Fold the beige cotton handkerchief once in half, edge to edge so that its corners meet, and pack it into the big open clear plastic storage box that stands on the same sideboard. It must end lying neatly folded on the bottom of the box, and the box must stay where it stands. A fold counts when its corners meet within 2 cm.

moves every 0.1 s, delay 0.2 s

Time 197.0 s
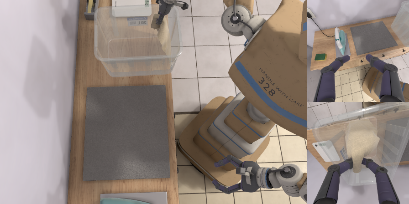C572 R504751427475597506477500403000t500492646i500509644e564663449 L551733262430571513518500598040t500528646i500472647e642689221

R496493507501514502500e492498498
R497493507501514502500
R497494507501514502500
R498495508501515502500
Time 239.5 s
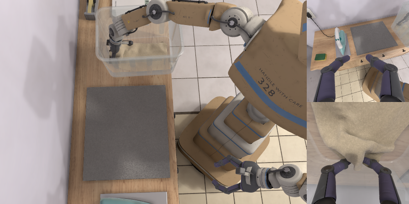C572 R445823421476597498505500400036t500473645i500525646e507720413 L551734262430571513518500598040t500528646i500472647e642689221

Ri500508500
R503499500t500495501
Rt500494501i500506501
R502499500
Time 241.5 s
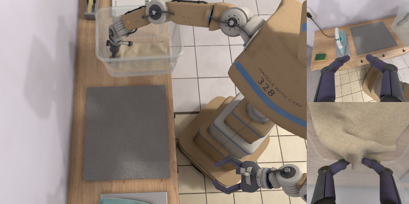C572 R445823420475597499505500400049t500466645i500532645e507720413 L551733262430571513518500598040t500528646i500472647e642689221

Rt500488501i500513501
Ri500510501
Rt500494500i500510500
R502500499t500495499i500507500
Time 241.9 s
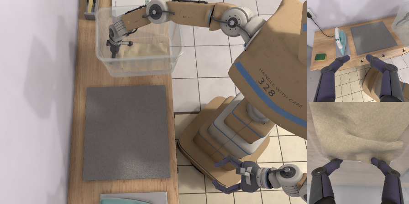C572 R445823420475597498505500400075t500452646i500544646e507720413 L551733262430571513518500598040t500528646i500472647e642689221

Rt500504500i500493500
R502499499t500514500i500479499
Rt500523498i500467495
Rt500523497i500469493
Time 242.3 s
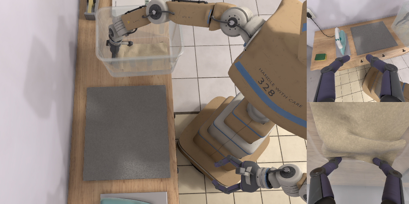C572 R445823420475597498505500400059t500458646i500534646e507720413 L551733262430571513518500598040t500528646i500472647e642689221

Ri500482495
R503500499t500499500i500503501
R503500499t500484503i500524506
Rt500478503i500532506
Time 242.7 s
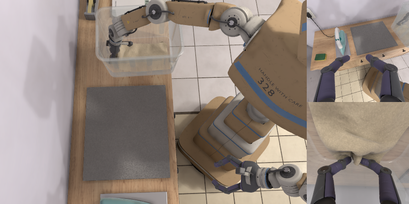C572 R445823420476597498505500400025t500475643i500516642e507720413 L551733262430571513518500598040t500528646i500472647e642689221

Rt500479502i500526503
Rt500484500i500520500
Rt500490500i500515500
Ri500511500
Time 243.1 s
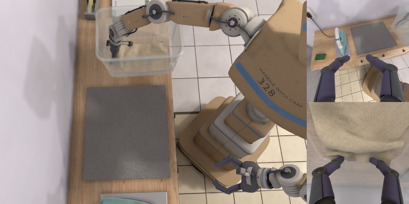C572 R445823420475597498505499400077t500451646i500544646e507720413 L551733262430571513518500598040t500528646i500472647e642689221

Rt500497500i500509500
Ri500506500
Rt500504500i500495500
Rt500509500i500487500
Rt500514500i500479499
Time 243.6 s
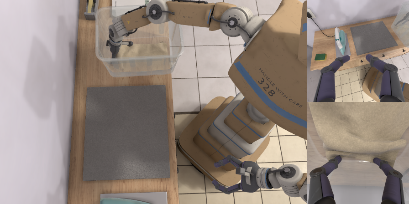C572 R445823420475597498505500400079t500451646i500546646e507720413 L551733262430571513518500598040t500528646i500472647e642689221

Ri500483499
Rt500511500i500488499
Rt500509500
Ri500497500
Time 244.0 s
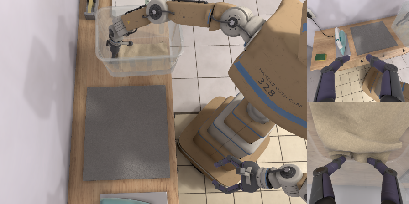C572 R445823420475597499505500400049t500463646i500528645e507720413 L551733262430571513518500598040t500528646i500472647e642689221

R503501498t500505500
Ri500500501
hold
Ri500501501
Rt500496501i500507501
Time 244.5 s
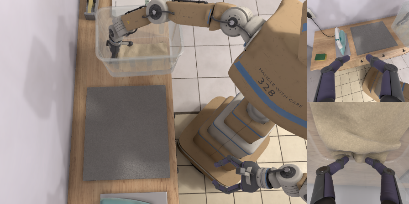C572 R445823420475597499505500400040t500469645i500526646e507720413 L551733262430571513518500598040t500528646i500472647e642689221

R502501498i500508501
R502501497499499499500t500482501i500522501
Rt500493501i500510501
R503502498499499500500t500483500i500519500
R503501498499498500500t500491500i500512500
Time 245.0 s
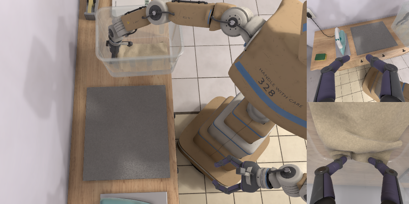C572 R445823420476597498506500400064t500459646i500539646e507720412 L551734262430571513518500598040t500528646i500472647e642689221

Rt500482499i500521499
R502500499t500488499i500515499
R502500498500499500500t500485498i500518498
R502501498500498500500t500489499i500515498
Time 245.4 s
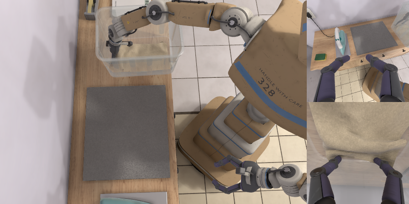C572 R445823419476597498508499400093t500444646i500554646e507720412 L551733262430571513518500598040t500528646i500472647e642689221

R502501498t500492499i500512498
R502500498t500494499i500510498
R502500498500499500500t500497499i500507499
R502499498t500497500i500505500
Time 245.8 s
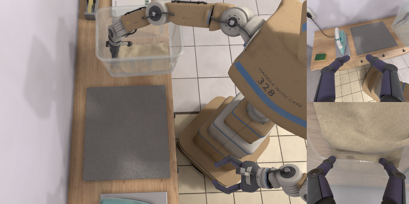C572 R444823419476597497509499400115t500434645i500566645e507721412 L551733262430571513518500598040t500528646i500472647e642689221

R502499498500499500500t500499500i500502500
Rt500508502i500491502
R502499499500499500500t500517503i500477504
Rt500527503i500462503
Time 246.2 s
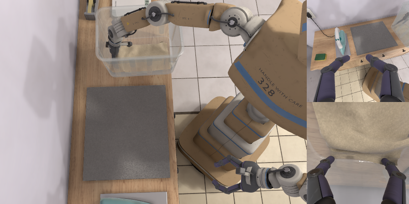C572 R444823418476597497511499401118t500433644i500568645e507721411 L551733262430571513518500598040t500528646i500472647e642689221

Rt500531501i500454499
Rt500520500i500468498
Rt500512498i500485497
R501497499t500508498i500498498
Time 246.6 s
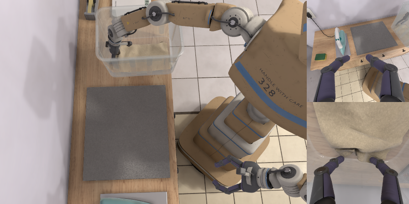C572 R444823419476597497511500401048t500462647i500526647e506721411 L551733262430571513518500598040t500528646i500472647e642689221

R502492498t500498500i500510501
R503485499499500500500t500480502i500528503
R505479499t500471501i500536502
R506476500t500478499i500528499
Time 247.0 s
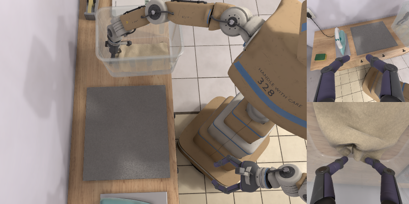C572 R444820418476597497511499401059t500459647i500534647e506717414 L551734262430571513518500598040t500528646i500472647e642689221

R507477500
R507482500
R505489500
hold
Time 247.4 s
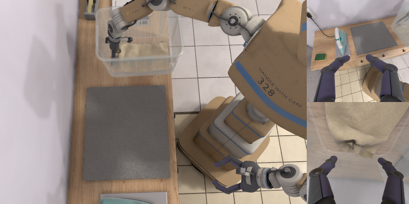C572 R446812418476597497511499401107t500438646i500562647e508709421 L551733262430571513518500598040t500528646i500472647e642689221

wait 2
Rt500504500i500498500
R502499500t500509501i500488502
R502500501500501500500t500505500i500495500
R502500501500502500500i500496500
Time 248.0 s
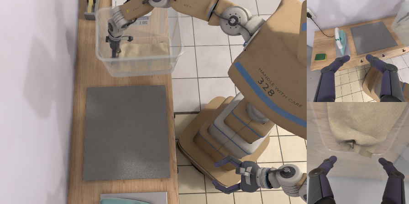C572 R446811418476597496511499401101t500442646i500559647e508708422 L551733262430571513518500598040t500528646i500472647e642689221

R502500501500502500500i500497499
R502500501500502500500t500506500i500496500
R502500502500502500500t500503500i500495500
R502500502501502500500t500504500i500495500
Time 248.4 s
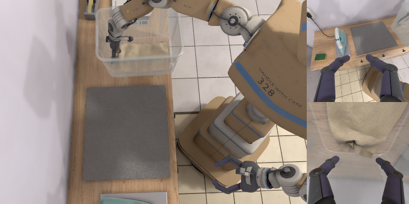C572 R446812419476597497508499400091t500445646i500553647e508709421 L551733262430571513518500598040t500528646i500472647e642689221

R502500502501502500500t500502500i500495500
R502500501500502501500t500508500i500495500
R502500501500502501500t500503500i500495500
R502499502500502500500t500507500i500495500
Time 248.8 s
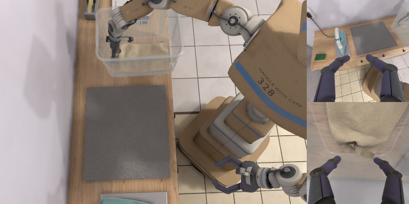C572 R446813420476597498506500400082t500449646i500548647e508710421 L551733262430571513518500598040t500528646i500472647e642689221

R502500501t500501500i500495500
R502502501500501500500t500507500i500495500
R502503500t500499500i500495500
R502504500t500511499i500481497
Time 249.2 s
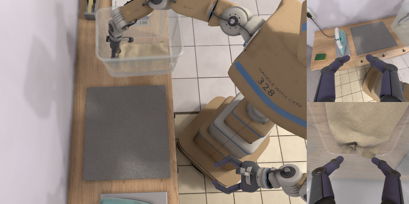C572 R446814420476597499504500400070t500455646i500542647e508710420 L551733262430571513518500598040t500528646i500472647e642689221

R502505500t500504500i500496500
R502505500t500505500i500498500
R502505500i500501501
R502504500t500505499i500492499
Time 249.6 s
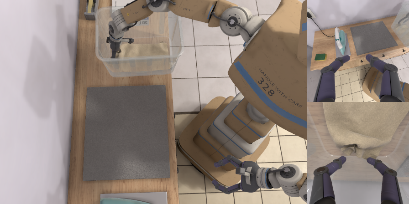C572 R446817420476597499503499400053t500463646i500533646e507713419 L551733262430571513518500598040t500528646i500472647e642689221

R502504500t500503500i500497500
R501504500t500509499i500489498
R502504500t500501501i500504501
R502504500
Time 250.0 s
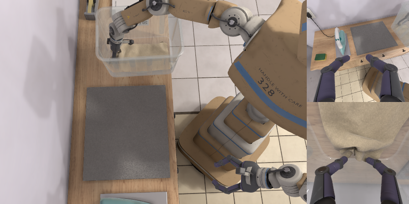C572 R446819420476597499503500400045t500467646i500528646e507715417 L551733262430571513518500598040t500528646i500472647e642689221

hold
R502499500t500499500
hold
Ri500501500
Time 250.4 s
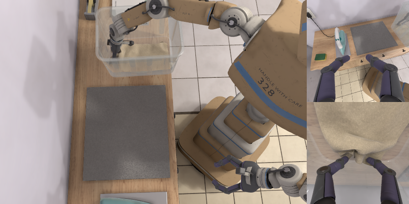C572 R446821420476597499503500400048t500467646i500531647e507717416 L551733262430571513518500598040t500528646i500472647e642689221

Rt500499500i500501500
R502499500
R503500500i500501500
R504501500
R503501500
R503501499
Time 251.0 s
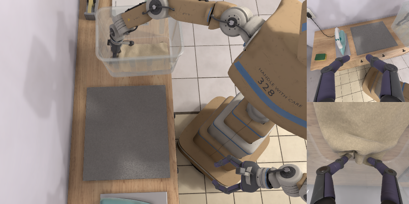C572 R447822420476597499503500400050t500467646i500533647e507717416 L551733262430571513518500598040t500528646i500472647e642689221

hold
R502500500
R502500500t500498500i500503500
Rt500497500
